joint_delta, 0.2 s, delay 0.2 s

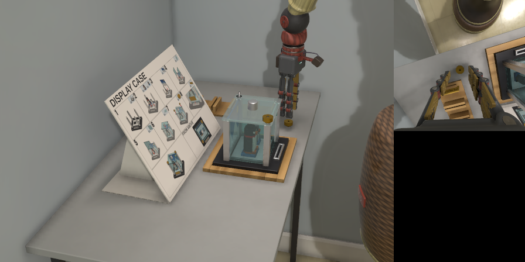R joints 56 21 39 93 0 27 -26, 328 -433 65, 0 0 -100, 50 87 0, 50. Torso joints 235. Base. Camera 527 1096 794, 5 -88 -47, -100 -4 -3

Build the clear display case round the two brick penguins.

R499526511487499475503500 B500500500
